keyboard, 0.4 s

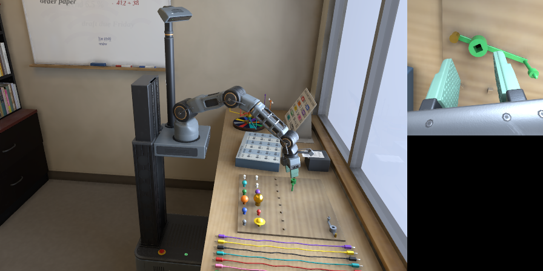R 450 824 1426, 19 98 5, 20 1 -98, 44. Base. Camera 896, 0 40 92, 100 -1 0

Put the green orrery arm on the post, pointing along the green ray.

> d2 f8 s4
